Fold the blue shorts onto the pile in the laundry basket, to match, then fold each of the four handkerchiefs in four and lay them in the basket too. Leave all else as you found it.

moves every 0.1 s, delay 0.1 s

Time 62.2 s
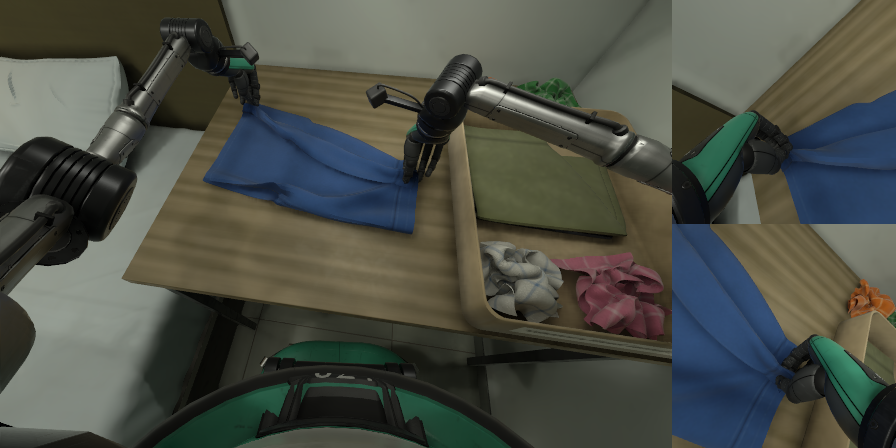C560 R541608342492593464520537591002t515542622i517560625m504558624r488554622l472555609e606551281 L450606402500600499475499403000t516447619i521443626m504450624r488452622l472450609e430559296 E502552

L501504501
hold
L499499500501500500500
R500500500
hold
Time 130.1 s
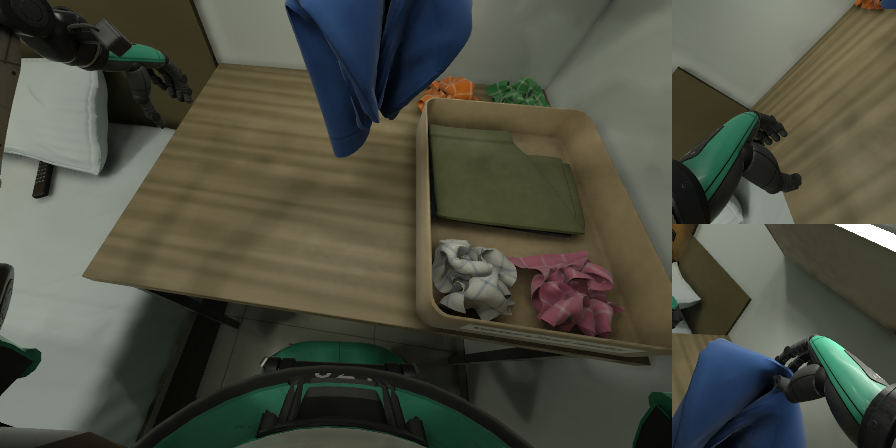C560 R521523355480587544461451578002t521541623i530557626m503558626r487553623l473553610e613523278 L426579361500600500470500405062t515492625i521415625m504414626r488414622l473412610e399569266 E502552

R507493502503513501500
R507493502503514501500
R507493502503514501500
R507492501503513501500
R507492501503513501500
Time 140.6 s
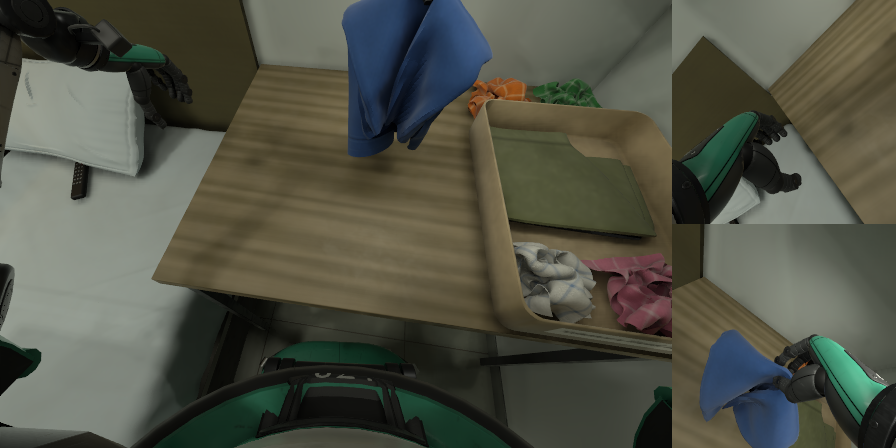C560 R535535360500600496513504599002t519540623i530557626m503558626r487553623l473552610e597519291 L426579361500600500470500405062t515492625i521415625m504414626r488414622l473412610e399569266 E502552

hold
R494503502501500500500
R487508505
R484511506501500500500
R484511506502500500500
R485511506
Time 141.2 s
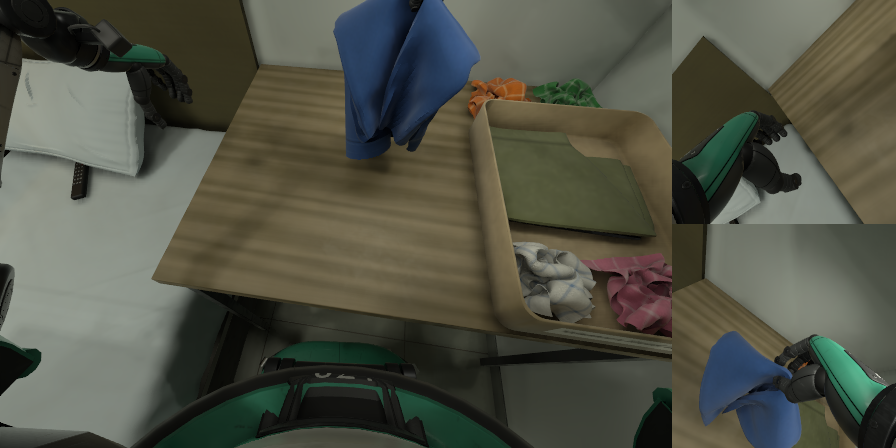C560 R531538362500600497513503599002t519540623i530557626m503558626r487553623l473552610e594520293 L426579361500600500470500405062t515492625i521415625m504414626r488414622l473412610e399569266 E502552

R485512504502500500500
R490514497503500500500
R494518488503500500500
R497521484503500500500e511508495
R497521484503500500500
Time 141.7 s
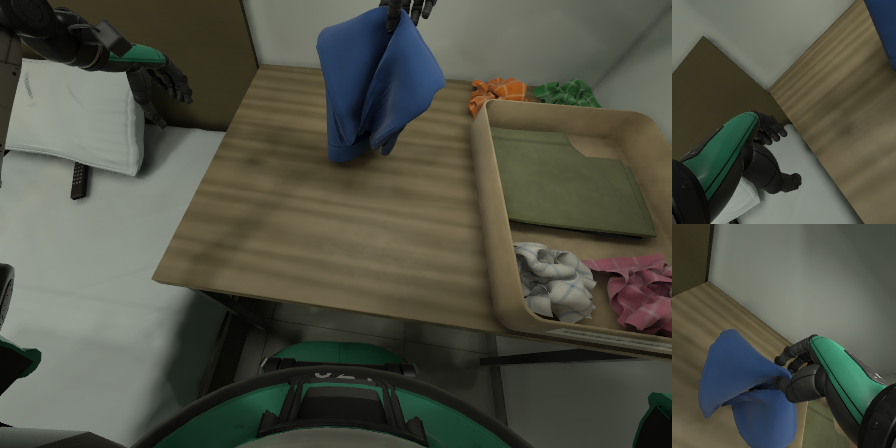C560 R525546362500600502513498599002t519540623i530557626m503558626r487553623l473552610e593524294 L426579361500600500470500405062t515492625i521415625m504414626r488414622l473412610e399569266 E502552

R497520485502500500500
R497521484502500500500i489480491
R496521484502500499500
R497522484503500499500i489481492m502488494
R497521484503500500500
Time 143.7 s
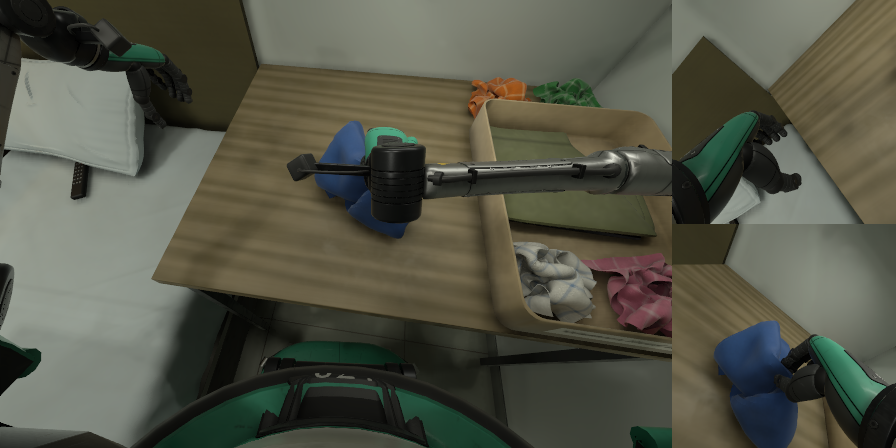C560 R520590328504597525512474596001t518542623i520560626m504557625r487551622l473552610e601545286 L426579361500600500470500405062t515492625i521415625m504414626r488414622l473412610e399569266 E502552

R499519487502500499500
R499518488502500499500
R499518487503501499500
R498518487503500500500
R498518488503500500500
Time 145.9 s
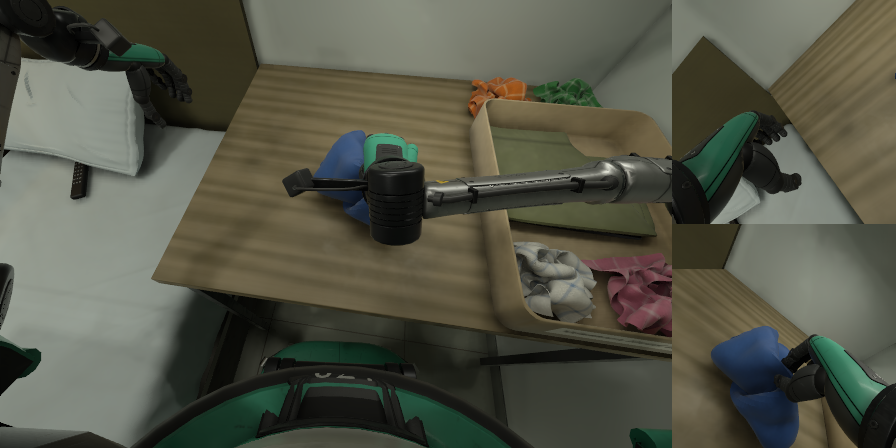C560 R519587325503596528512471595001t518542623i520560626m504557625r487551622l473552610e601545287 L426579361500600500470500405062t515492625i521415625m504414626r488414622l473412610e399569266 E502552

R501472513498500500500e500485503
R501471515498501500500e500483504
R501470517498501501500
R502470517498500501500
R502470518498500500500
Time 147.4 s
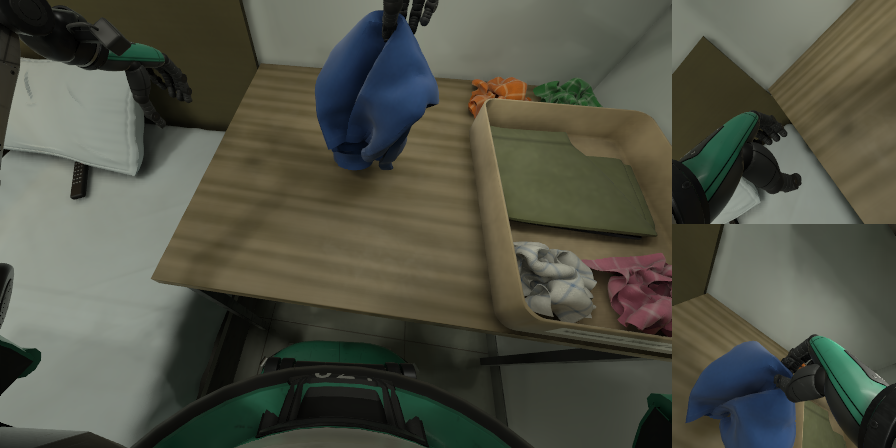C560 R522541352503598518513482598001t518542623i520560626m504557625r487551622l473552610e596524292 L426579361500600500470500405062t515492625i521415625m504414626r488414622l473412610e399569266 E502552

R504491527501500500500
R504491527502500500500
R504491527
R504490527502500500500
R504490527
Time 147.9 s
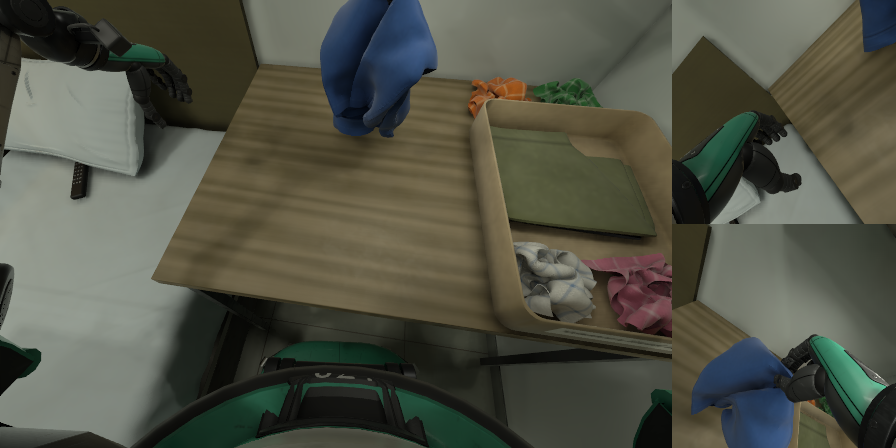C560 R524537367503598518513481597001t518542623i520560626m504557625r487551622l473552610e592521294 L426579361500600500470500405062t515492625i521415625m504414626r488414622l473412610e399569266 E502552

R504491527502500500500
R504491527
R504491526502500500500
R502494516
R501497505
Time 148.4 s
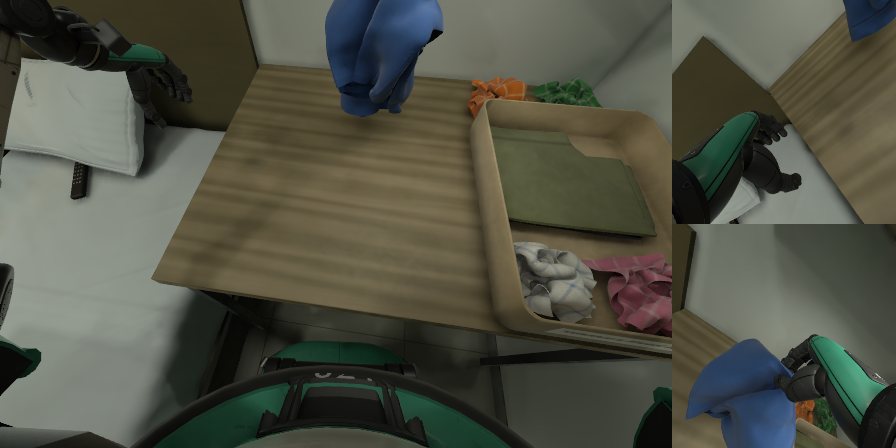C560 R526533381503598520513480597001t518542623i520560626m504557625r487551622l473552610e586520296 L426579361500600500470500405062t515492625i521415625m504414626r488414622l473412610e399569266 E502552

hold
hold
hold
hold
hold
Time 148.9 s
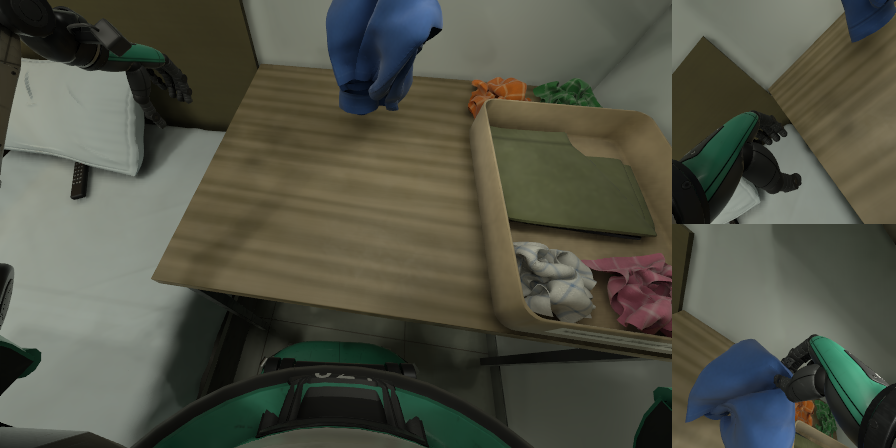C560 R526533381503598521513479597001t518542623i520560626m504557625r487551622l473552610e585520296 L426579361500600500470500405062t515492625i521415625m504414626r488414622l473412610e399569266 E502552

R499499499
hold
hold
hold
hold
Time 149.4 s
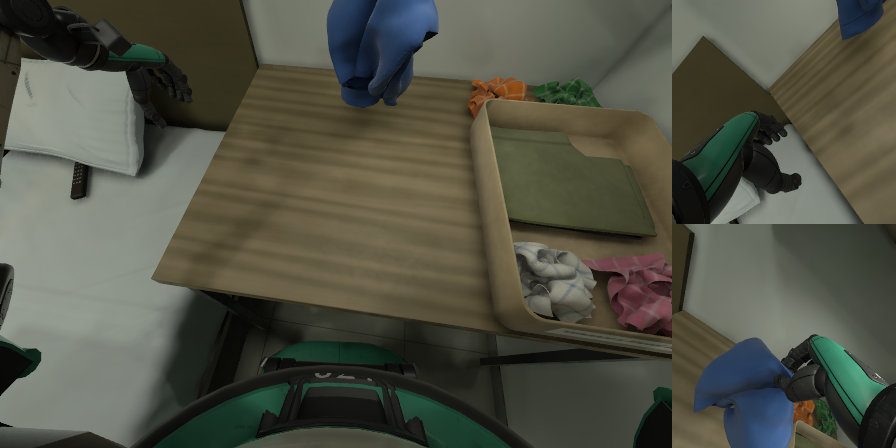C560 R526533381503598521513479597001t518542623i520560626m504557625r487551622l473552610e585520296 L426579361500600500470500405062t515492625i521415625m504414626r488414622l473412610e399569266 E502552

hold
hold
hold
hold
hold
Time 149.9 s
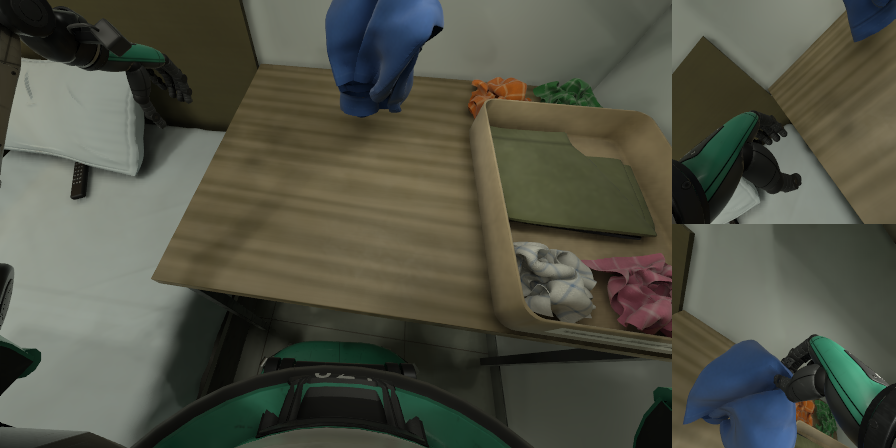C560 R526533381503598521513479597001t518542623i520560626m504557625r487551622l473552610e585520296 L426579361500600500470500405062t515492625i521415625m504414626r488414622l473412610e399569266 E502552

hold
hold
hold
hold
hold
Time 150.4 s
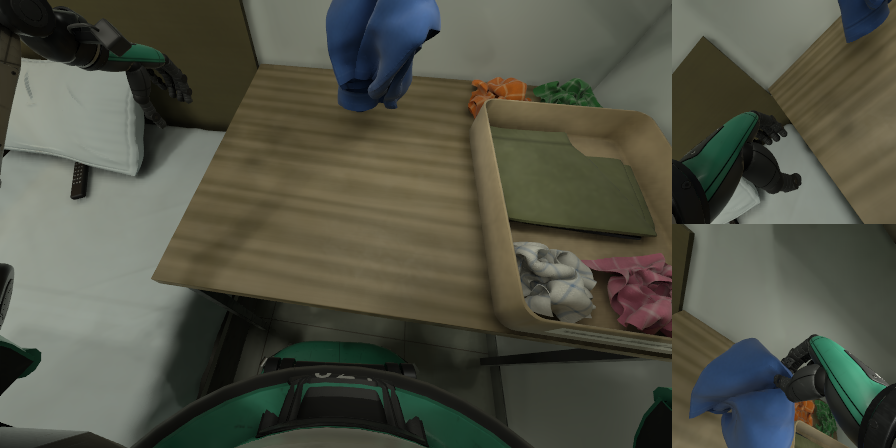C560 R526533381503598521513479597001t518542623i520560626m504557625r487551622l473552610e585520296 L426579361500600500470500405062t515492625i521415625m504414626r488414622l473412610e399569266 E502552

hold
hold
hold
hold
hold
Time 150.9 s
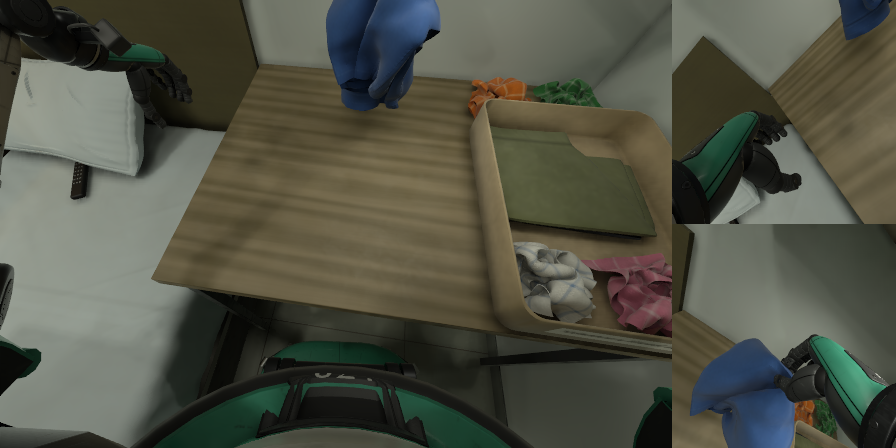C560 R526533381503598521513479597001t518542623i520560626m504557625r487551622l473552610e585520296 L426579361500600500470500405062t515492625i521415625m504414626r488414622l473412610e399569266 E502552

hold
hold
hold
hold
hold
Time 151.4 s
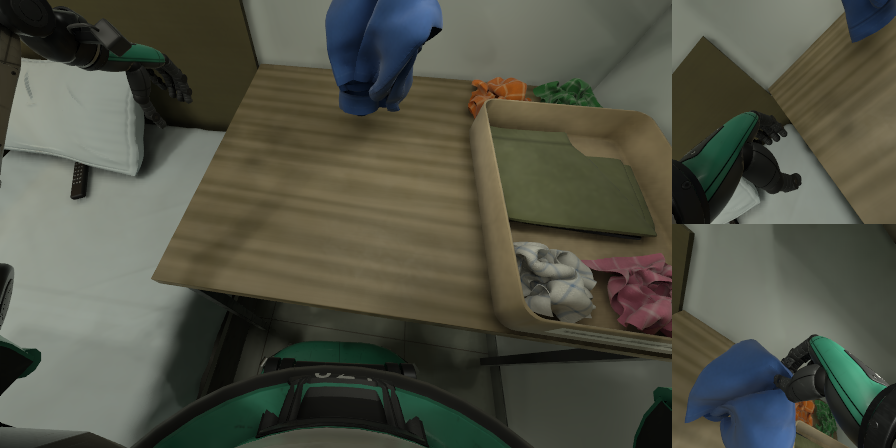C560 R526533381503598521513479597001t518542623i520560626m504557625r487551622l473552610e585520296 L426579361500600500470500405062t515492625i521415625m504414626r488414622l473412610e399569266 E502552

hold
hold
hold
hold
hold
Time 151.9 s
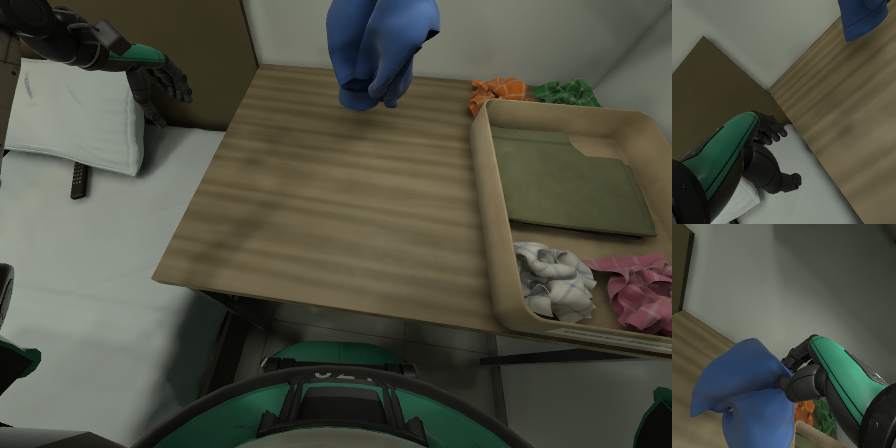C560 R526533381503598521513479597001t518542623i520560626m504557625r487551622l473552610e585520296 L426579361500600500470500405062t515492625i521415625m504414626r488414622l473412610e399569266 E502552

hold
hold
hold
hold
hold
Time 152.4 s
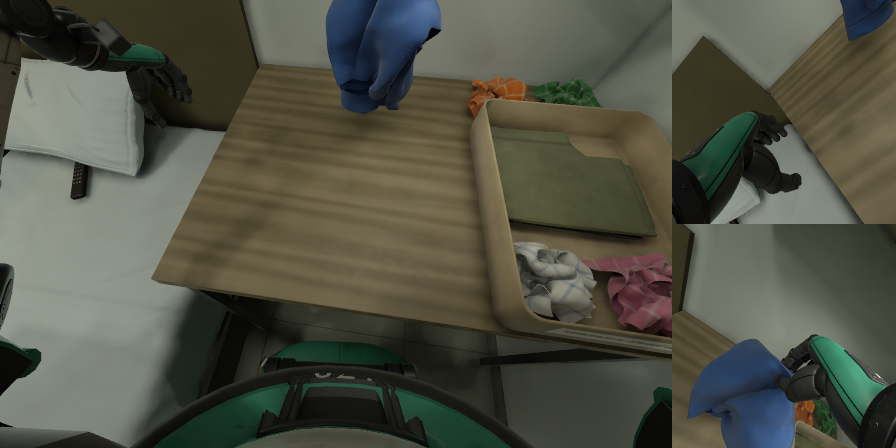C560 R526533381503598521513479597001t518542623i520560626m504557625r487551622l473552610e585520296 L426579361500600500470500405062t515492625i521415625m504414626r488414622l473412610e399569266 E502552

hold
hold
hold
hold
hold
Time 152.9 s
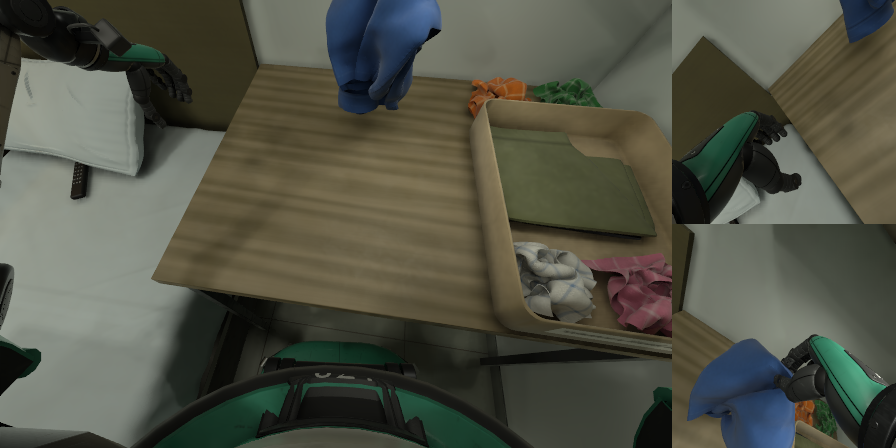C560 R526533381503598521513479597001t518542623i520560626m504557625r487551622l473552610e585520296 L426579361500600500470500405062t515492625i521415625m504414626r488414622l473412610e399569266 E502552

hold
hold
hold
hold
R500504508e498498500
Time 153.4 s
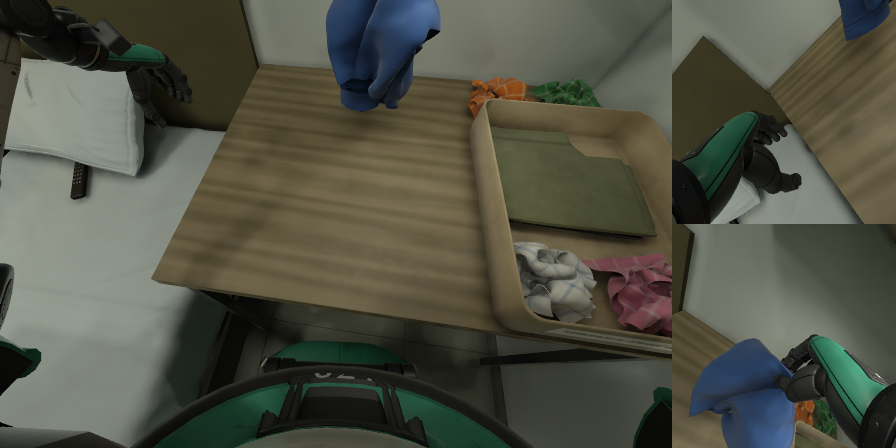C560 R526533381503598521513479597001t518542623i520560626m504557625r487551622l473552610e585520296 L426579361500600500470500405062t515492625i521415625m504414626r488414622l473412610e399569266 E502552

R500508517501500500500
R500511522502500500500
R500511522
R500511521503500500500
R500510520
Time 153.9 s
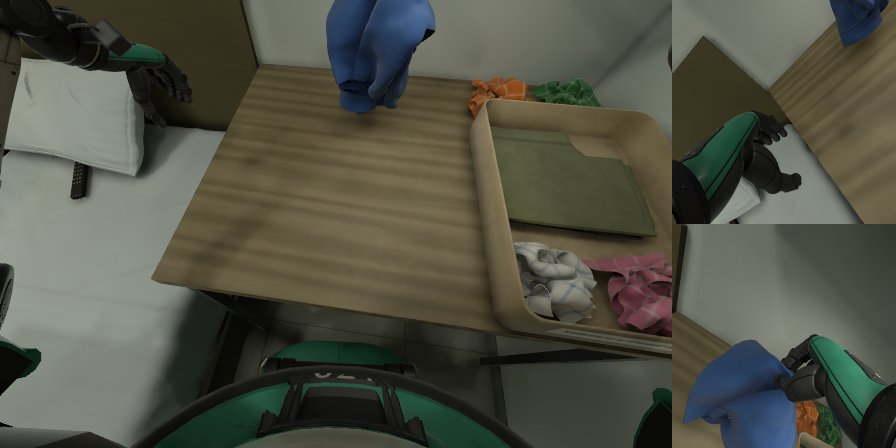C560 R526538391503597522513477597001t518542623i520560626m504557625r487551622l473552610e581520298 L426579361500600500470500405062t515492625i521415625m504414626r488414622l473412610e399569266 E502552

R500511520503500500500
R499510518
R499509502
R497507484
R498506475
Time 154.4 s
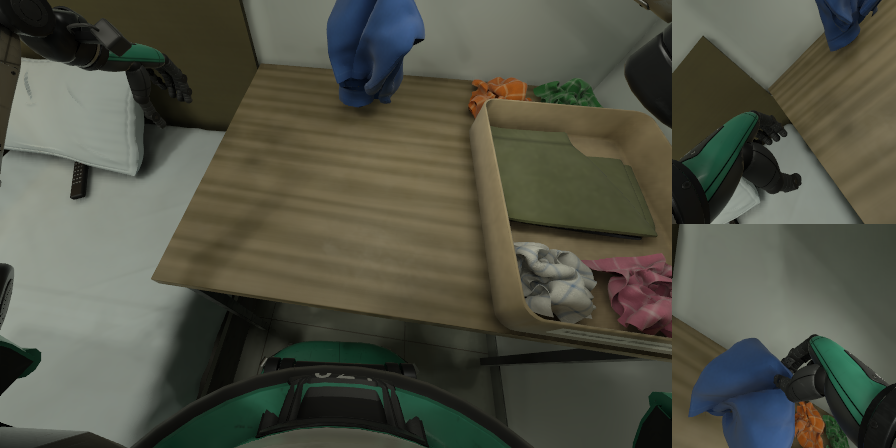C560 R525544397503597525512475596001t518542623i520560626m504557625r487551622l473552610e576523299 L426579361500600500470500405062t515492625i521415625m504414626r488414622l473412610e399569266 E502552

R498506474e518503495
R498506474e517502495
R497507474e515503495
R497507474
R497506475500500500500
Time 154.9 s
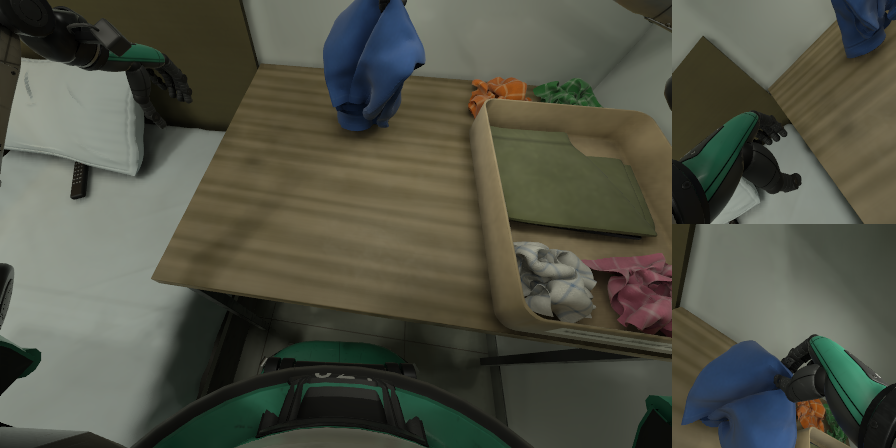C560 R524548384503597526512474596001t518542623i520560626m504557625r487551622l473552610e586526297 L426579361500600500470500405062t515492625i521415625m504414626r488414622l473412610e399569266 E502552

R497508475
R497509476
R497510476
R497510476
R497510476e508502496
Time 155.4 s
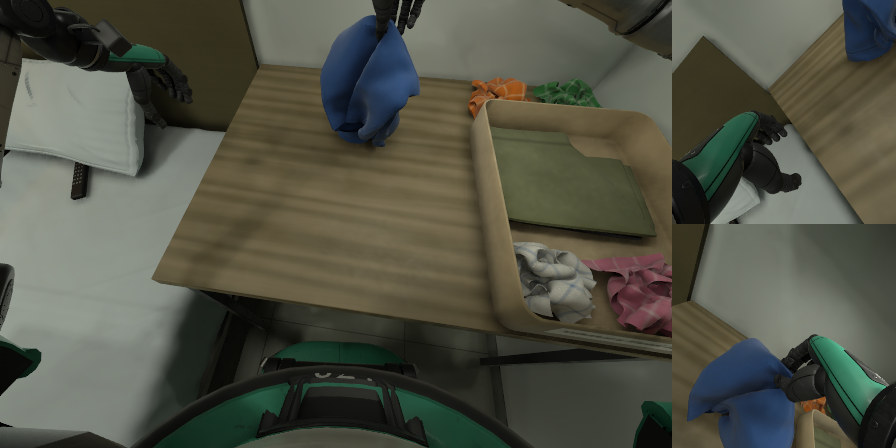C560 R522553371503596526513473596001t518542623i520560626m504557625r487551622l473552610e592529294 L426579361500600500470500405062t515492625i521415625m504414626r488414622l473412610e399569266 E502552

R498510476
R497510476
R497511477
R497513478
R498515478
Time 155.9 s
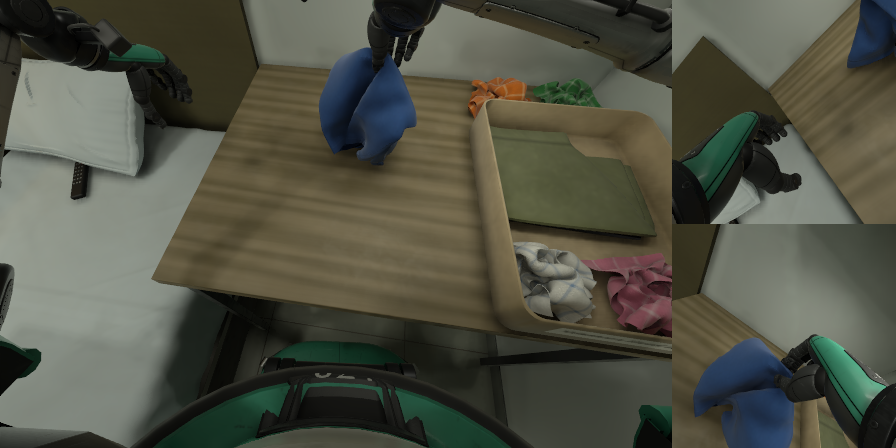C560 R521559359503596526513473596001t518542623i520560626m504557625r487551622l473552610e596532292 L426579361500600500470500405062t515492625i521415625m504414626r488414622l473412610e399569266 E502552

R498517479
R498517479e504505497
R498517479e504504497
R498516479
R498516479
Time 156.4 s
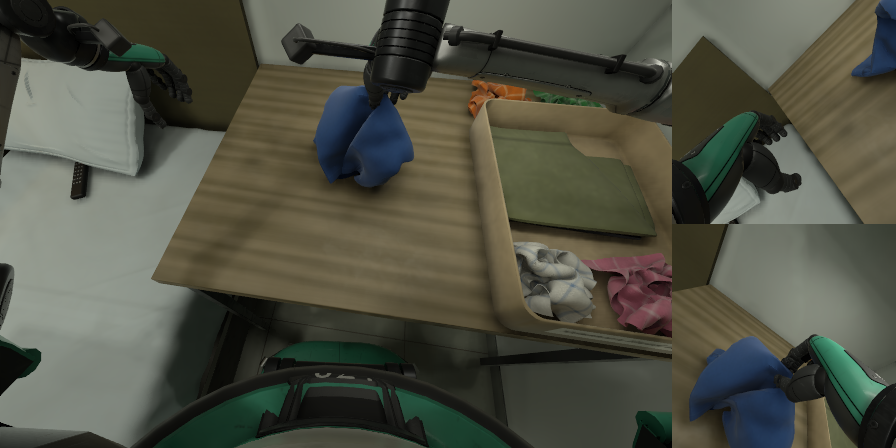C560 R520569348503596526513474596001t518542623i520560626m504557625r487551622l473552610e599536290 L426579361500600500470500405062t515492625i521415625m504414626r488414622l473412610e399569266 E502552

R498517479
R498518481
R498518483
R499518485
R499518485
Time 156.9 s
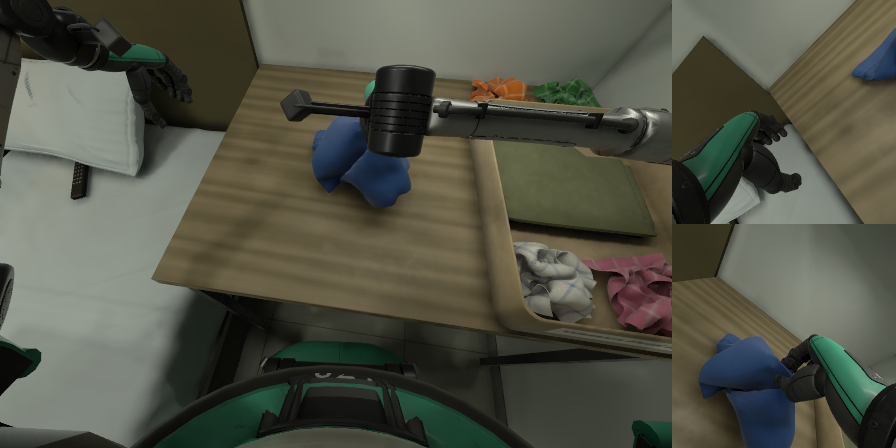C560 R519578338503596526513474596001t518542623i520560626m504557625r487551622l473552610e600541288 L426579361500600500470500405062t515492625i521415625m504414626r488414622l473412610e399569266 E502552

R499518484e500507498
R499518484e499506499
R499519484e499507499
R499519485
R498518485
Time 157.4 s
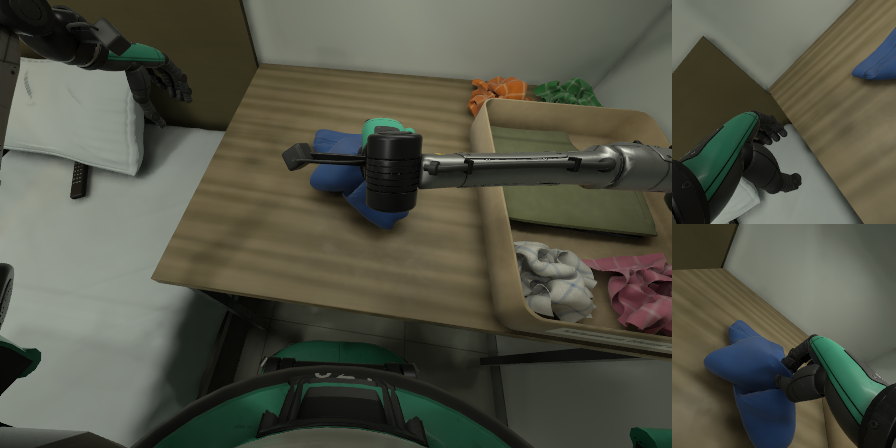C560 R519588330503596526513474596001t518542623i520560626m504557625r487551622l473552610e600545287 L426579361500600500470500405062t515492625i521415625m504414626r488414622l473412610e399569266 E502552

R498518484
R499518484499500499500
R499518484
R498517484
R498517484
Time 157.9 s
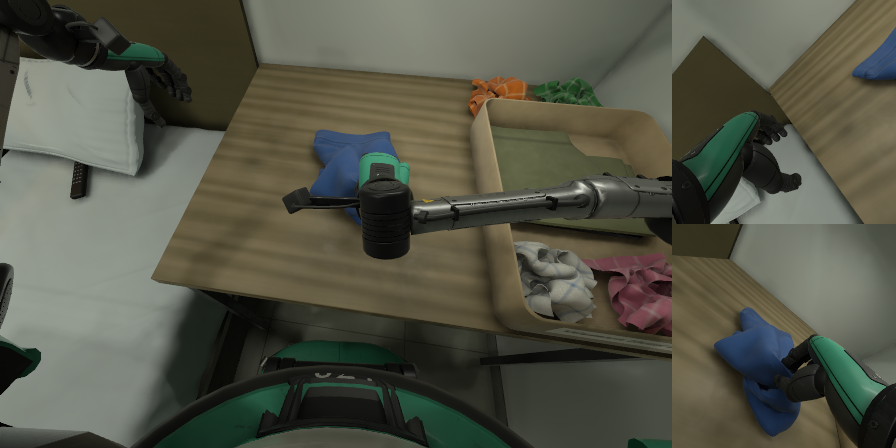C560 R518598322504597525513474596001t518542623i520560626m504557625r487551622l473552610e599550286 L426579361500600500470500405062t515492625i521415625m504414626r488414622l473412610e399569266 E502552

R499517484e497508498
R499517485e497507498
R499511490e498505499
Re499502500
hold
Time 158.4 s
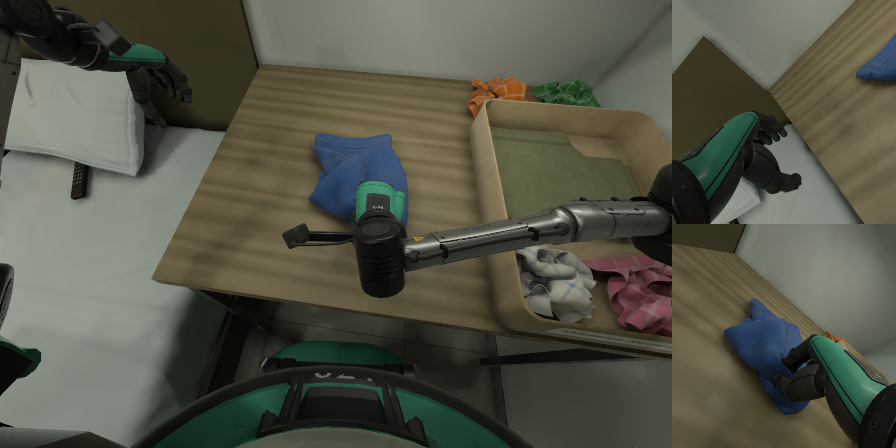C560 R517605316504597526513474596001t519542623i520560626m504557625r487551622l473552610e598555285 L426579361500600500470500405062t515492625i521415625m504414626r488414622l473412610e399569266 E502552

hold
hold
hold
R500500500500499500500 L512502494501506499500m500501500
L524504487502513498500t500499500r500501500
R501500499500498500500 L529505484503516497500i500501500l499498499
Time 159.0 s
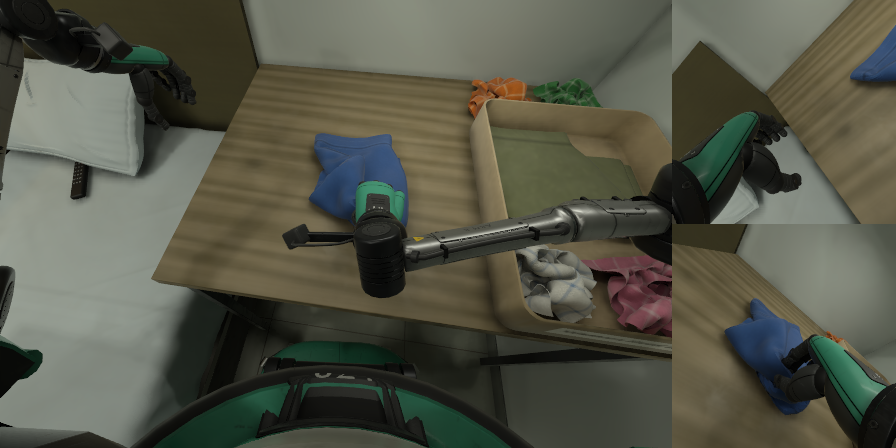C560 R517605316504597526512474596001t519542623i520560626m504557625r487551622l473552610e598554285 L430580359501600501464501407062t515492625i521415625m504415626r488414622l473412610e399570266 E502552

L529505485503516497500t501500500i499500500l500500499
R501500499500498500500 L529506485502516497500t500499500i500501500l500502500
R500500500500498501500 L529506485502516497500t501500500r500501500l500499499
R500500500500498501500 L529505485502515497500t500495500i500502500m500502500l499498499
R500500500500498500500 L529505485503515497500t500499500i500501500m500501500r500501500l499495499
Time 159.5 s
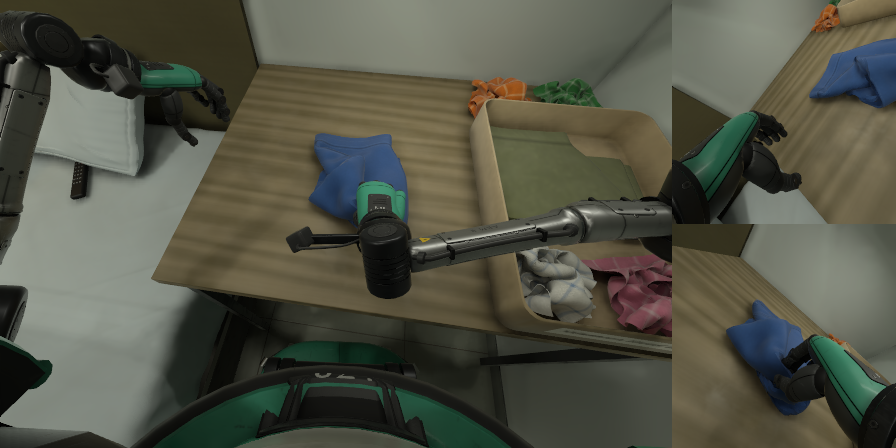C560 R517605315502597526509474596001t519542623i520560626m504557625r487551622l473552610e599554284 L445583352506600505439508421061t515491625i521416625m504415626r488415622l474416611e401574261 E502552

R500500500500498500500 L529506485503516497500t500496500i500502500m500502500l499498499
R500500500500498500500 L528506485502516497500t500501500i500501500m500501500r500501500l499498499
R501500499499498500500 L528506485502515497500l500502500
R501501500499498500500 L529505485502515497500t500501500r500501500l499498499
R500500500500498500500 L529505485502516497500
